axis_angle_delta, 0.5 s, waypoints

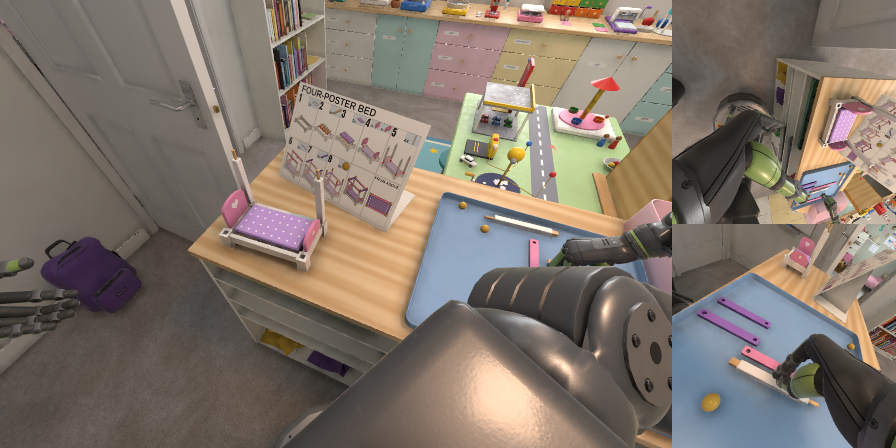R 13 -638 59, -10 17 -98, 88 48 0, 0, tips 13 43 124, 23 47 125, 6 54 125, -10 41 61, -21 40 55. L 503 172 247, -24 -95 -18, -18 -14 97, 96, tips 15 12 123, 21 -106 124, 4 -106 125, -13 -107 122, -28 -104 102. Base. Head -37 49. Camera 82 -49 619, 52 -39 -76, -61 -80 0

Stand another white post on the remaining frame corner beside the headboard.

right position: 0.0 0.2 -2.2; thumb: 0.1 0.3 -0.2; index: 0.0 0.2 0.0; middle: 0.0 -0.1 -0.1; ring: 0.0 0.0 0.0; little: 0.1 0.0 0.0
left position: 0.0 0.0 0.0; rotation: -0.89 0.46 -0.03 0.1
base: 0.0 0.0 0.0
